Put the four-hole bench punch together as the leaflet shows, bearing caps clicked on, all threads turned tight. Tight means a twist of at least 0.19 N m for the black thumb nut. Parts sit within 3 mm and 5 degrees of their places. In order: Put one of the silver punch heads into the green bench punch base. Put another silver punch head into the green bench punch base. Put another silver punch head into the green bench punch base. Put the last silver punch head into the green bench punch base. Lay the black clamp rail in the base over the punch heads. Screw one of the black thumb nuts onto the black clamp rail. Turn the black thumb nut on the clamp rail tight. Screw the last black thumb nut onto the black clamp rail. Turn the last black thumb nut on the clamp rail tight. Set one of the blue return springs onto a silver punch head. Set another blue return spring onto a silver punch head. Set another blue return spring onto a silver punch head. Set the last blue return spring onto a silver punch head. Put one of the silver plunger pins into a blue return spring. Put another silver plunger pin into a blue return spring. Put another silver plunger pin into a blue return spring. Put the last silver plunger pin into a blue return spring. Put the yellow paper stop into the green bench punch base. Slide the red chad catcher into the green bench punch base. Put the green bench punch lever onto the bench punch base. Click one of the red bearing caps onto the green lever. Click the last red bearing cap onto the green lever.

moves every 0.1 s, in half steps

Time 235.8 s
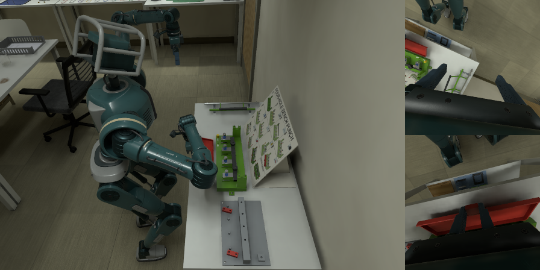C542 R479741478510599500502499600027e490684404 L457664579500600501482499598110e390624608

R508502497
R510504495
R511504494498500499500
R510502495
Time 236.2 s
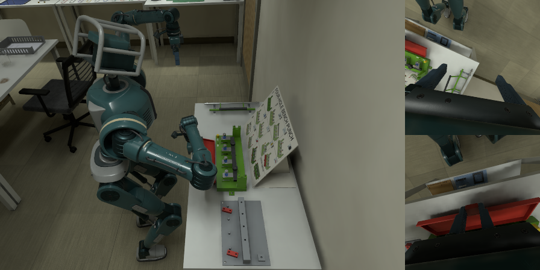C542 R481742477510599500502500600027e490684403 L457664578500600501482499598110e390624608

R510500498
R508498499
R506496500
R503496500501500498500
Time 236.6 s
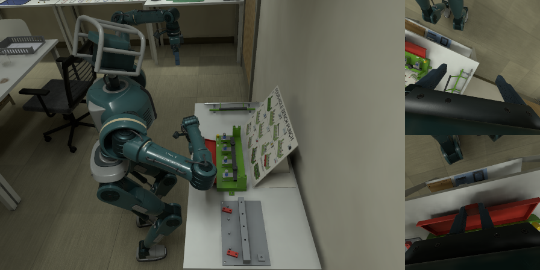C542 R483741477511599500502500600027e489684402 L457664578500600501482499598110e390624608

R500498500501500496500
R500500500499500492500
R500504500499500486500
R500506500500500484500
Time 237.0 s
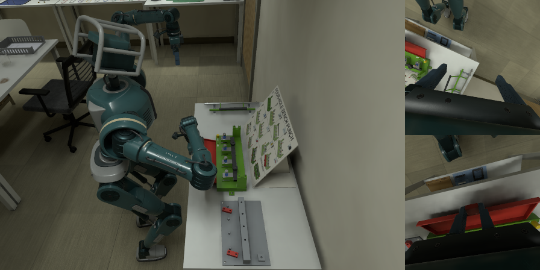C542 R483742476516599500502500600027e490684403 L457664578500600501482499598110e390624608

R500508500499500486500
R502508501499500486500
R502510501499500486500
R503510500501500487500
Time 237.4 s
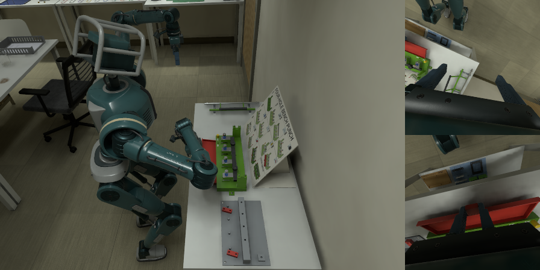C542 R483744477526596500503500600027e490686404 L457664579500600501482499598110e390624608

R506510500499500489500
R506510500499500489500
R506510500499500489500
R507508498499500492500
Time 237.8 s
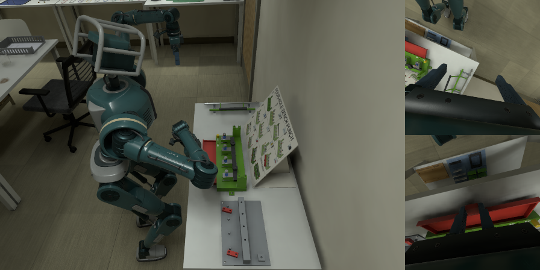C542 R484746477535594500502500600027e490687406 L457664579500600501482499598110e390624608

R508506499500500494500
R506504500
hold
R500502500500500500500
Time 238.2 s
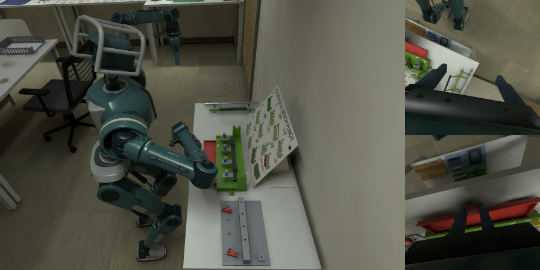C542 R486747477538593500502500600027e490688406 L457664579500600501482499598110e390624608

hold
hold
R520502499
R538502499
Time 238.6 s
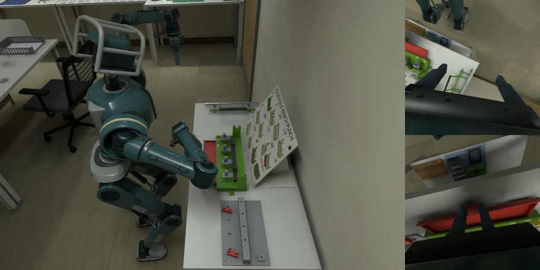C542 R487747476538592500502500600027e490687406 L457664579500600501482499598110e390624608

R547502498500500503500
R544502499
R542502497
R537502498
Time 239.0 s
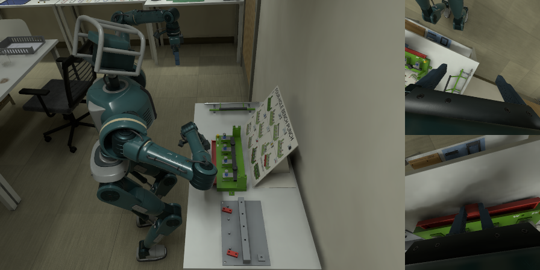C542 R497747476537593500502500600027e489685403 L457664579500600501482499598110e390624608

R524502500500500503500
R513502501
R506502500
hold
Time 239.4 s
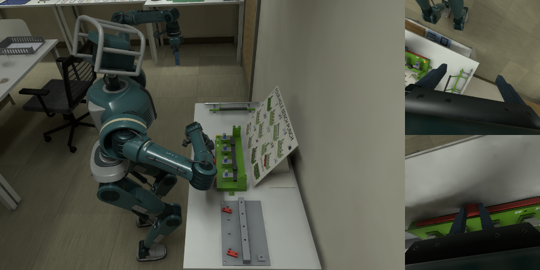C542 R500747476537593500502500600027e489685402 L457664579500600501482499598110e390624608

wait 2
L502500501
L500500506498498499500
L501502511495496496500
L501502520493492496500e486514509
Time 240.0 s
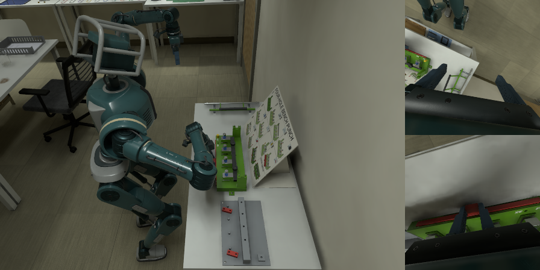C542 R500747476537593499502500600027e489685402 L457664580502600499481501598110e389626609

L502504525491490495500e484518510
L503506530490490494500e481526513
L504510535487490494500e481534515
L504512538485488492500e480538517
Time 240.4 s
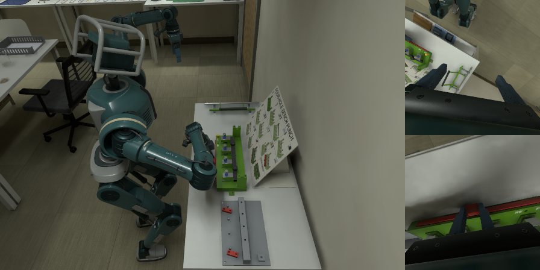C542 R500747476537593500502500600027e489684402 L458666586506599491474510596110e385631612

L504518541484486491500e480546520
L507524541481488491500e484552521
L511530542478488491500e490558520
L515536537480488493500e496562520
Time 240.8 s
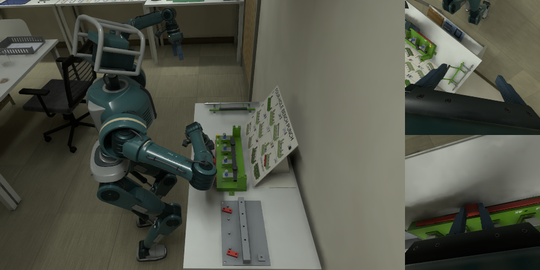C542 R500747476537593500502499600027e489684402 L459670595514596477466526590110e381643616

L519544533478490494500e501566520
R502500501 L524550527477494496500e510568519
L532554518477498496500e517568517
L539558507480500496500e531566516
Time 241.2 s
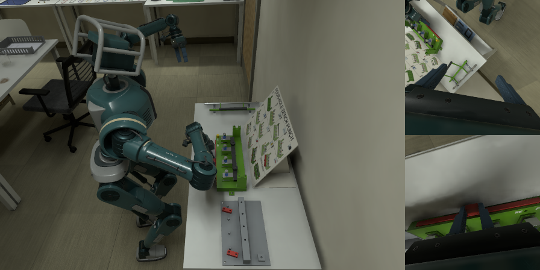C542 R500747476536593500502499600027e489684402 L465681602520590461463544582110e383658620

L547560498483502498500e542566513
L554562487484506500500e552562511
L557560475486508501500e560556508
L563556465489512501500e567544503
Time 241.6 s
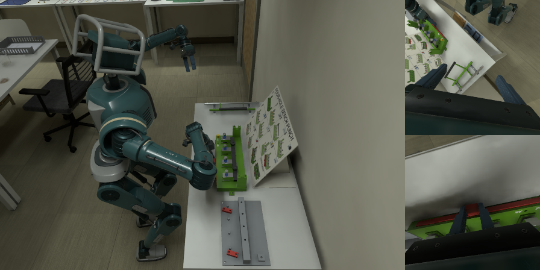C542 R500747476536593500502499600027e489684402 L476694599519584449466554577110e395672622

L567550458496516502500e575526500
L566544452500516503500e579514495
L563538449503518503500e582512489
L560534447509520502500e583502485
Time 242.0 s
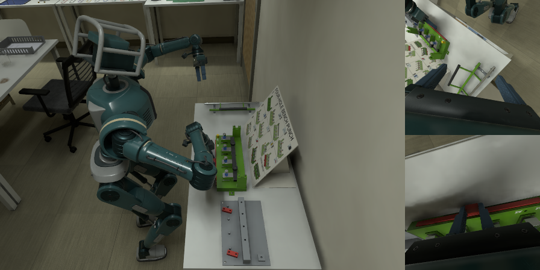C542 R500747476536593500502500600027e489684402 L490704589510583446475555580110e412676621

L558528450514518502500e580486482
L555522455517518502500e574476480
L550516461520518502500e568470477
L548510467524516500500e565464475
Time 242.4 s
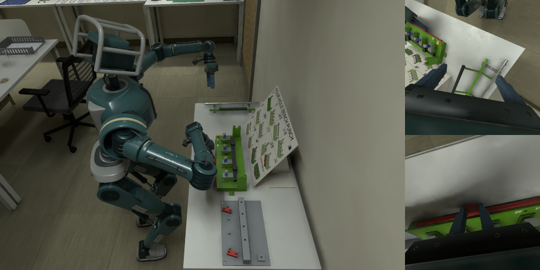C542 R500747476536593500502500600027e489684402 L502709579501589455486544589110e429672617

Re500500500 L544504475525514498500e559460472
L540500485527514500500e553458470
L535496494528512498500e545452470
L533490499527510497500e535452472
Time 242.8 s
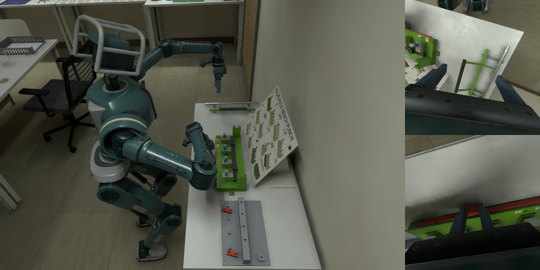C542 R500747476536593500502500600027e489684402 L511710575498597474496526597110e441662610

L530488502525508496500e528458474
L527486505524506497500e525462474
L522484509521504497500e520466477
L518484510518504497500e514468481
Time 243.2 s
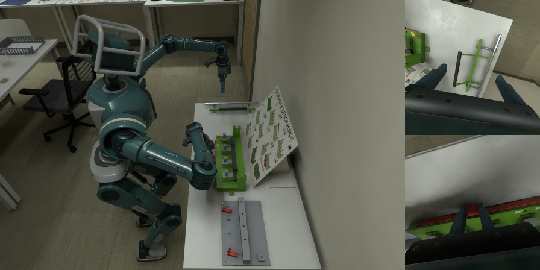C542 R500747476536593500502500600027e489684402 L517707576499600492501508600110e447654604

L515488510515504498500e509472484
L512490508511502496500e505478488
L506492505507500498500
L503496503
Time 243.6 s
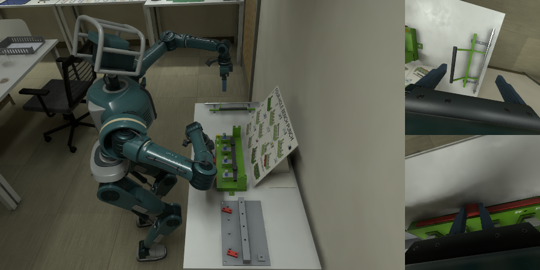C542 R500747476536593500502500600027e489684402 L519704577501600501503499600110e448649602

hold
hold
hold
R501502498500500500510 L527514494501500498460
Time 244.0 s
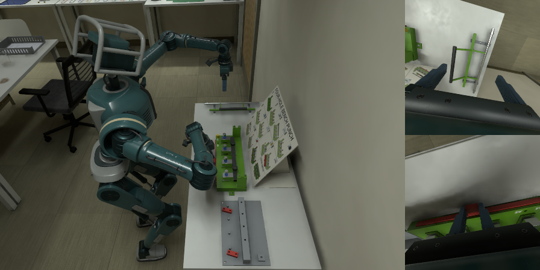C542 R500747476536593500502500600027e489684402 L520704578501600501503499600110e448649602

R501498498500500500509 L552530490501500498460
R501480498 L560550489502502501460
R498462496 L552566492502500501460
R498454469500500503500 L532582497501500498460
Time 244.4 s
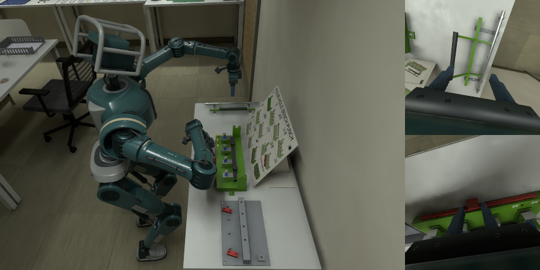C542 R500742475536593500502499600036e490682401 L532717576500600502503498600075e458655593

R496452438501500508500 L513592501500500497460e514538493
R495458415499500513500 L502592501498500499460e506538500
R494466407499500513500 L500582500500500500465e507534495
R494470404501500514500 L500560500e507528495
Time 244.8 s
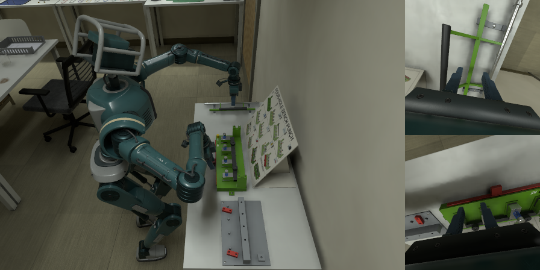C542 R499733456528596500502499600036e480675384 L532736576500600501503499600039e461663592

R494470401501500514500 L500536500
R495470403499500513500 L502516501
R495470403498500514500 L502510501
R494470401498500514500 L500504500
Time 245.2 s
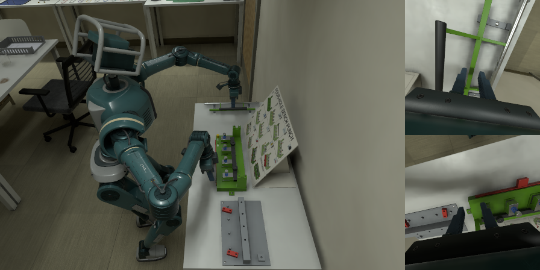C542 R498726435518598500502499600036e461670367 L533740576500600502503498600027e461666591

R494470401499500513500
R495470403499500513500
R495470403498502514500
R493472406498502514500
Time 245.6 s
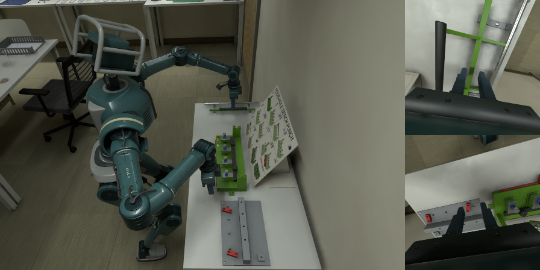C542 R497720413508600500503500600036e443669358 L533739576500600502503498600027e461666591

R493472411499500513500
R497478434501500508500
R500488457499500507500
R499494477
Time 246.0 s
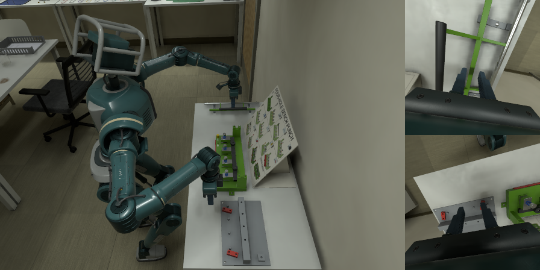C542 R496716400501600501502499600036e434668356 L532739576500600502503498600027e461666591

R499496489
hold
hold
hold
L497520500
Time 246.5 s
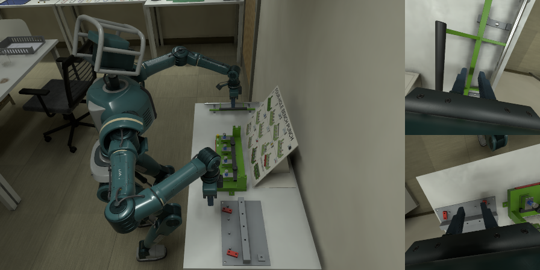C542 R496715399501600500502500600036e434668356 L533739576500600502503498600027e461666591

L496538499
L497542500500498500500
L500534500
L500522500
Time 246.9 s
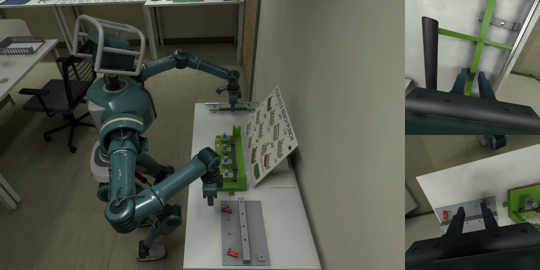C542 R496715399501600500502500600036e434668356 L532747576501600502502498600027e462671591

L500512500500500500480
L500504500
hold
hold
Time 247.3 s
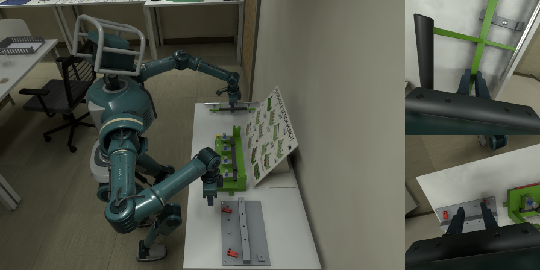C542 R496715399501600500502500600036e434668356 L532749576501600502502498600012e462672591

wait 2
L500498500
L500484500
L497466495500502500500
L486438477500512500500e488458514
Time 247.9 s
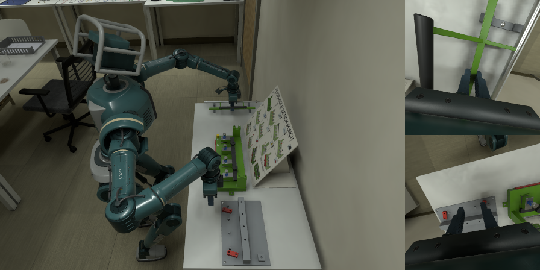C542 R496715400501600500502500600036e434668356 L531745575500600501504499600012e461670591

R498500499 L470418455500522500500e483446520
L459410440500530500500e480444520
L455416433502534501500e484450512
L452416428502536501500e486454507
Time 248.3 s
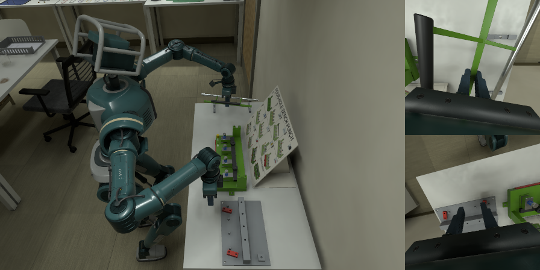C542 R496715399501600500502500600036e434668356 L522727562501600502527498596012e457659595

L452418428502536501500e489454501
L450422424499536502500
L454434419499538502500
L471462403502544501500
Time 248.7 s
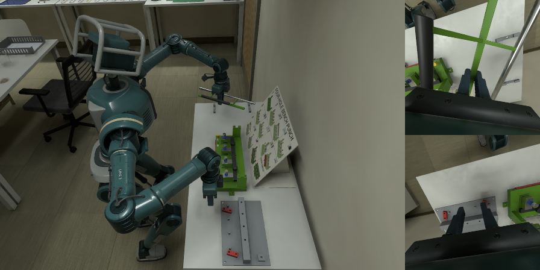C542 R496715399501600500502500600036e434668356 L512712545501600501553498585012e456651595

L490490387502548501500e543494442
L501506384502550501500e549500429
L504506384500548500500e546500423
L504506384500548500500e543504418
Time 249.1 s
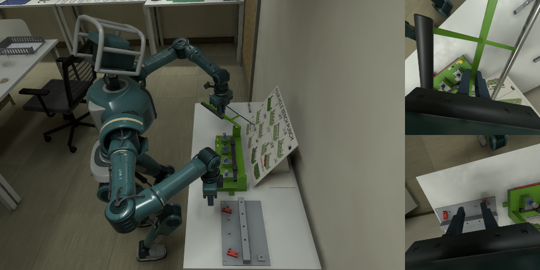C542 R496715399501600500502500600036e434668356 L512714519500600502581498559012e466650580

L504506384500548500500e538510414
L504506384500548500500e532510409
L504504384500548500500e526510403
L504504384500548500500e522514397
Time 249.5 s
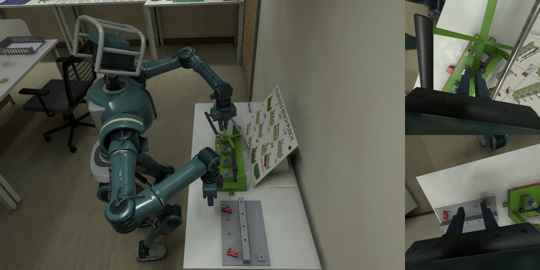C542 R496715399501600500502500600036e434668356 L513716494500600502597499525012e474653559

L503508388498548499500e515516398
L504514405498540499500e507520413
L503520428498530499500e503520430
L503522460498516499500
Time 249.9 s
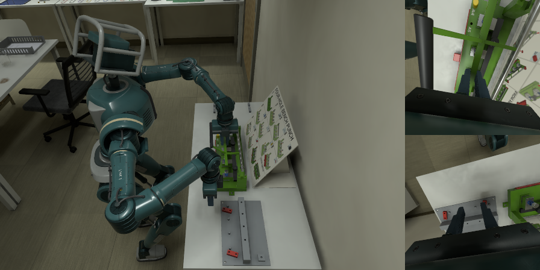C542 R496716399501600500502500600036e434668356 L513720475500600501600500498012e476657540

L502518486500506497500
L501512498
L500506500
L500502500500500500500
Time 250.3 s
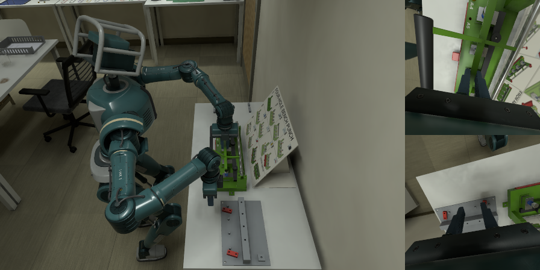C542 R496715399501600500502500600036e434669356 L514723474501600501600499497012e476660538

hold
hold
L500496500
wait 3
L502498501497500500500
L503500503496498499500
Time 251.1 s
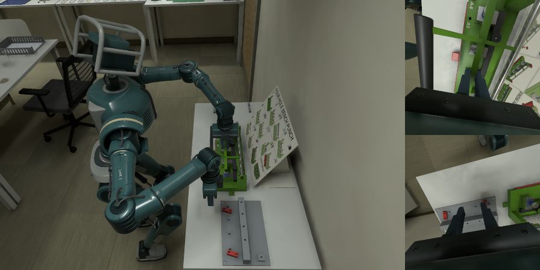C542 R496715399501600500502500600036e434669356 L514724474501600500600499497012e476660538

L502504504496498499500
L500506503
L500506500
L501506498
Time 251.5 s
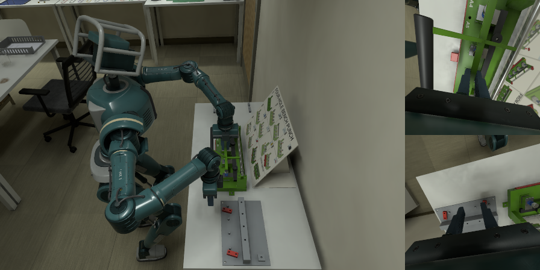C542 R496715399501600500502500600036e434669356 L514726475501600499600499498012e476661540

L500506500
L500506500
L500506500
L500506500
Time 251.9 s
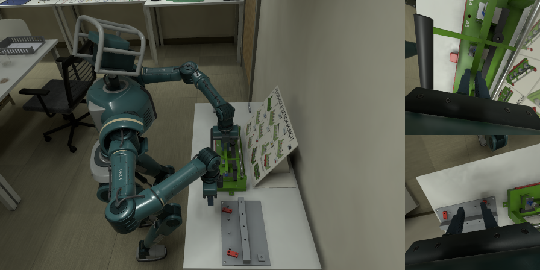C542 R496715399501600500502500600036e434669356 L514728475501600499600499498012e476663539

L500506500
L500506500
L498506499
L498506499
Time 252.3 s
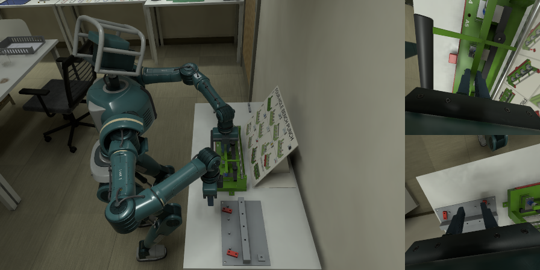C542 R496715399501600500502500600036e434669356 L514730475501600499600499498012e476664539

hold
hold
R507504504500526500519 L500504500500500500510
R516508509500554500500 L500500500500500500508
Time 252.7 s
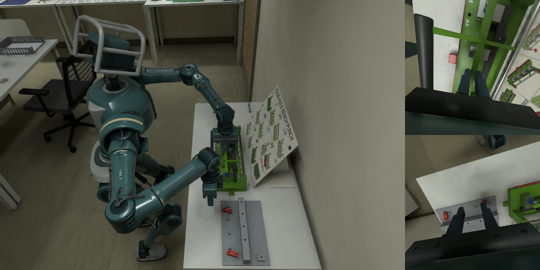C542 R496716400501600500510500599036e435669356 L514731474501600499600499498016e476664539

R520512510500564500500 L500482500
R520512510500564500500 L499460507e499472507
R519510509500566500500 L494448534
R520510510501566498500 L490444563
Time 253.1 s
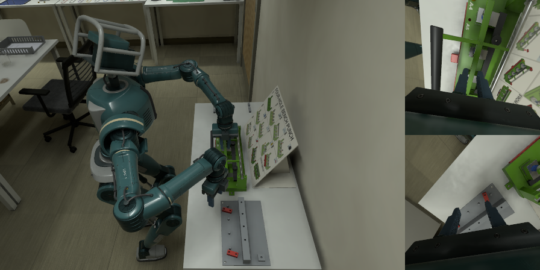C542 R501718402501600500556500583055e440669357 L514724477501600499600499497020e476659543

R519510512501566498500 L487450584
R519510512500568500500 L485458596e486468592
R520510510500566500500 L484476600e480476592
R520512510500566500500 L484494606e475492595
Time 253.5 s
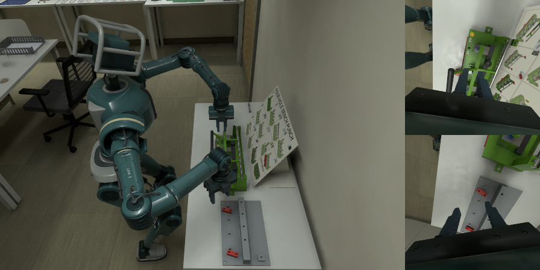C542 R505721404501600500589499545055e445669359 L511715497502600498600498497020e473653563

R520512510500566500500 L483502607500500503500e469496593
R520512510500566500500 L483502607
R519518509500566500500e519496509 L483502607e479502551
R518526510500564500500 L483502607e453504581
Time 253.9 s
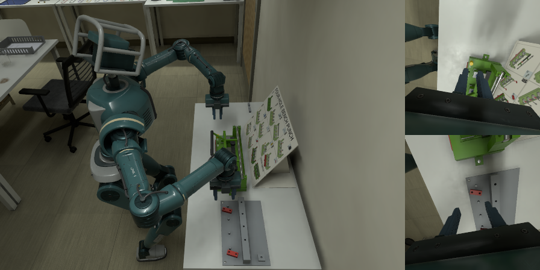C542 R510724406500600500600500497055e449669361 L507715521501600499600499498020e465653583

R516544509500552497500 L483500607500500500500e447508581
R510562506498540499500 L484500609e444510576
R506554502500522500500 L485502604502502501500e443506565
R503538500 L484502606e440506559
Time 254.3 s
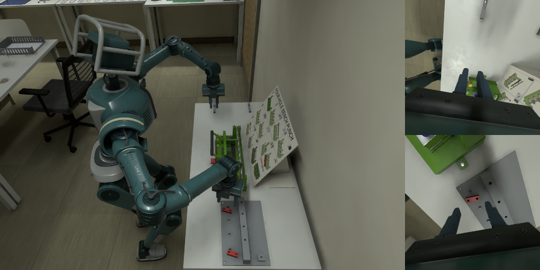C542 R512735408500600500594500467055e453670362 L504715544501600499600499497020e452654600

R500520500 L484500603e440508553
R500510500 L484500600e439508548
L489502576
L493502547
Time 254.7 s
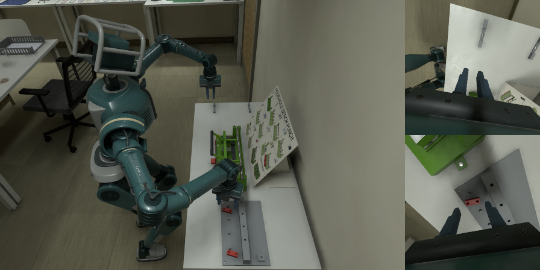C542 R512738408500600500594500467055e453671362 L500716565501600499600499497020e440656610

L497500527502500501500
L498500514
hold
hold
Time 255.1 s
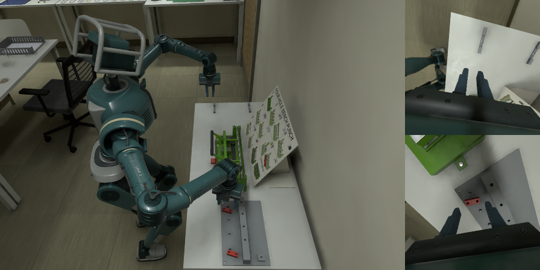C542 R512738408501600500594499467055e453671362 L500716569501600500600499497020e438657611

L500500500
hold
R500504500
R500522500501500498500
R500540500
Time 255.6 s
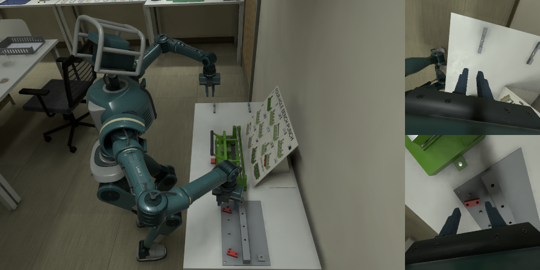C542 R512741408501600500594499467055e453672362 L500716569501600500600499497020e438657611

R500542500
R500534500
R500522500
R500512500
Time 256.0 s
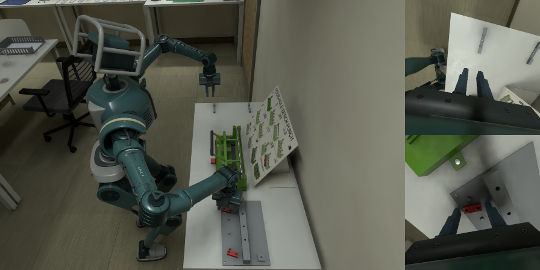C542 R512748408501600500594499467055e454673363 L500716569501600500600499497020e438657611

hold
hold
R500500500500498500476
hold
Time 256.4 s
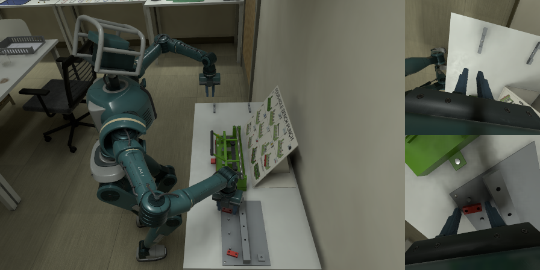C542 R513748408501600500595499468049e454673363 L500716569501600500600499497020e438657611

hold
hold
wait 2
R500498500
R500492500
